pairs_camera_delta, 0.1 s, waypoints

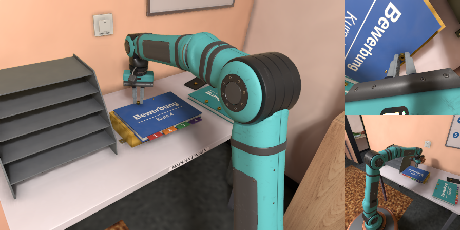R -137 -59 1045, -8 83 55, -99 -2 -12, 15. Base. Camera 641, 8 -83 -56

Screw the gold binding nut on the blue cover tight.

position x=+0 y=+0 z=+0 rotation rx=-2.2 ry=+22.8 rz=+15.4 grip=-3 | base forward=+1 left=+0 turn_left=+0.0
